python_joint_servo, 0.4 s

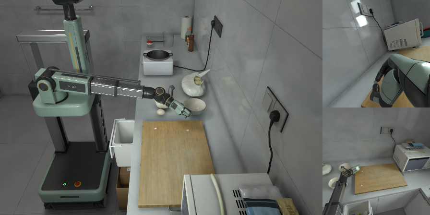R joints -85 83 138 138 113 33 -49, 204 863 98, -1 83 -56, 96 17 22, 1, tips 18 34 106, 18 57 108, 6 43 69, -10 41 62. Torso joints 569. Camera 1381 634 1003, -81 3 -59, 3 100 1
arm.servo_j([-1.487, 1.449, 0.138, 0.138, 1.976, 0.578, -0.855])
arm.gripper.move(0.001)
arm.move_thumb(0.018, 0.034, 0.106)
arm.move_index(0.018, 0.057, 0.108)
arm.move_middle(0.006, 0.043, 0.069)
arm.move_ring(-0.010, 0.041, 0.062)
torso.move(0.569)

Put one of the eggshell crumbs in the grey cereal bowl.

arm.servo_j([-1.602, 1.461, 0.155, 0.155, 2.065, 0.587, -0.958])
arm.gripper.move(0.000)
arm.move_thumb(0.017, 0.035, 0.106)
arm.move_index(0.018, 0.055, 0.107)
arm.move_ring(-0.010, 0.041, 0.061)
